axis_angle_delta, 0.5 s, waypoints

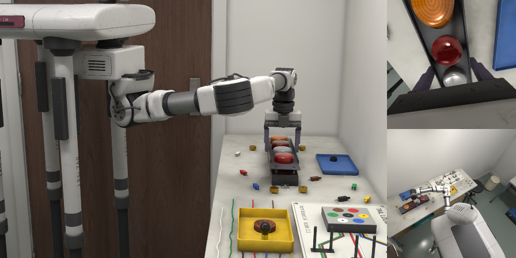R 646 241 923, 0 -1 -100, 97 23 0, 83. Base. Camera 906 -1405 1389, -31 92 -24, 95 32 0

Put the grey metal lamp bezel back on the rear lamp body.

position: 0.0 0.0 -1.2; gripper: 7.3
base: -0.1 0.0 0.0
